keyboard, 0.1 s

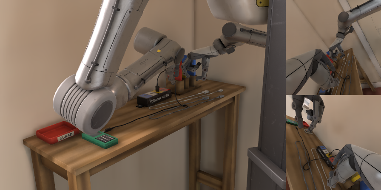R 180 355 1258, -26 96 8, -93 -27 25, 11, tips 16 31 122, 18 69 124, 7 47 80, -11 43 71. L 99 306 1109, 18 92 34, -32 38 -87, 13, tips 15 -29 134, 17 -70 135, 7 -47 80, -11 -44 71. Base. Camera 449, -1 31 95, 100 4 0

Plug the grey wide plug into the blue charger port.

R> d5 f2 w2 k2 e3 x6 thumb 0 -7 3 index -1 7 4 middle 0 -1 3 ring 0 0 3 L> d10 w10 i3 e3 j1 middle 0 -1 1 ring -1 0 1
